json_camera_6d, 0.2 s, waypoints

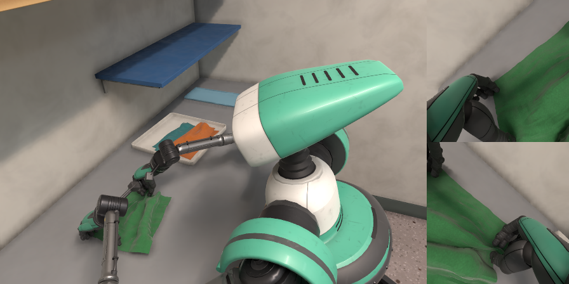R -237 183 1079, 3 83 56, -94 -17 30, 12, tips 15 38 123, 21 63 125, 4 67 125, -12 60 122, -28 62 109. L -334 289 929, 4 82 57, 88 24 -40, 85, tips 15 6 124, 21 -93 126, 4 -94 125, -13 -94 122, -27 -91 108. Base. Camera 760, -5 -83 -56
{"right": {"position": [-0.237, 0.183, 1.079], "rotation": [-0.343, 0.535, -0.772, -0.939, -0.170, 0.299], "gripper": 0.012, "thumb": [0.015, 0.038, 0.123], "index": [0.021, 0.063, 0.125], "middle": [0.004, 0.067, 0.125], "ring": [-0.012, 0.060, 0.122], "little": [-0.028, 0.062, 0.109]}, "left": {"position": [-0.334, 0.289, 0.929], "rotation": [0.464, -0.524, 0.715, 0.885, 0.236, -0.401], "gripper": 0.085, "thumb": [0.015, 0.006, 0.124], "index": [0.021, -0.093, 0.126], "middle": [0.004, -0.094, 0.125], "ring": [-0.013, -0.094, 0.122], "little": [-0.027, -0.091, 0.108]}, "base": [0.000, 0.000, 0.000]}

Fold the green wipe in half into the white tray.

{"right": {"position": [-0.235, 0.187, 1.081], "rotation": [-0.344, 0.535, -0.772, -0.938, -0.164, 0.304], "gripper": 0.014, "thumb": [0.015, 0.036, 0.124], "index": [0.021, 0.063, 0.125], "middle": [0.004, 0.065, 0.125], "ring": [-0.012, 0.060, 0.122], "little": [-0.028, 0.062, 0.109]}, "left": {"position": [-0.332, 0.291, 0.930], "rotation": [0.464, -0.523, 0.715, 0.885, 0.234, -0.403], "gripper": 0.033, "thumb": [0.017, -0.042, 0.119], "index": [0.020, -0.072, 0.125], "middle": [0.004, -0.082, 0.124], "ring": [-0.013, -0.090, 0.122], "little": [-0.028, -0.091, 0.108]}, "base": [0.000, 0.000, 0.000]}
